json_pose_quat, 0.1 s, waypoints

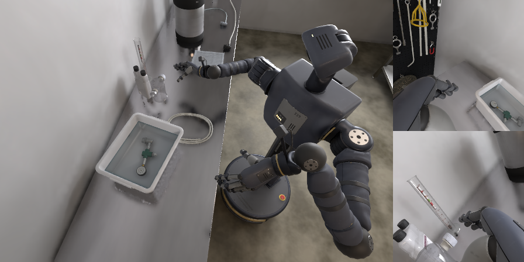R 290 -620 1076, 84 -36 -41, -40 -92 0, 96, tips 15 -12 123, 21 106 124, 4 106 125, -13 107 122, -28 104 102. L 503 64 1319, 8 -73 -68, -97 -21 12, 96, tips 15 12 123, 21 -106 124, 4 -106 125, -13 -107 122, -28 -104 102. Camera 762 238 1945, -32 -45 -83, -82 57 1
{"right": {"position": [0.290, -0.620, 1.076], "rotation": [0.110, 0.821, -0.170, 0.534], "gripper": 0.096, "thumb": [0.015, -0.012, 0.123], "index": [0.021, 0.106, 0.124], "middle": [0.004, 0.106, 0.125], "ring": [-0.013, 0.107, 0.122], "little": [-0.028, 0.104, 0.102]}, "left": {"position": [0.503, 0.064, 1.319], "rotation": [0.292, 0.727, -0.557, 0.277], "gripper": 0.096, "thumb": [0.015, 0.012, 0.123], "index": [0.021, -0.106, 0.124], "middle": [0.004, -0.106, 0.125], "ring": [-0.013, -0.107, 0.122], "little": [-0.028, -0.104, 0.102]}}

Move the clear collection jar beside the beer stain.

{"right": {"position": [0.327, -0.633, 1.008], "rotation": [0.110, 0.821, -0.169, 0.534]}, "left": {"position": [0.504, 0.063, 1.319]}}
